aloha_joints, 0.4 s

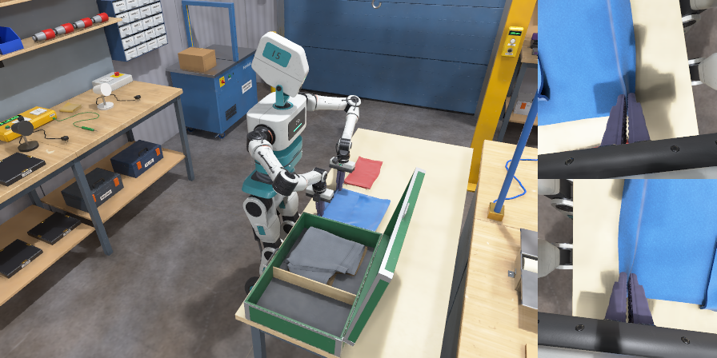R joints 84 43 -115 123 -110 61 -2, 331 -130 17, 1 14 -99, 100 -6 0, 4. L joints 80 41 -109 118 -108 64 -12, 346 115 17, -1 -14 -99, -100 6 0, 5. Torso joints 398. Base. Camera 859 -1616 1319, -40 72 -57, 89 46 -4
[1.390, 0.709, -1.895, 2.066, -1.883, 1.123, -0.213, 0.04, 1.467, 0.751, -2.011, 2.148, -1.927, 1.057, -0.027, 0.03, 0.398, 0.000, 0.000, 0.000]

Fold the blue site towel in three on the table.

[1.385, 0.705, -1.896, 2.052, -1.881, 1.119, -0.222, 0.04, 1.463, 0.749, -2.011, 2.132, -1.923, 1.052, -0.040, 0.03, 0.397, 0.000, 0.000, 0.000]
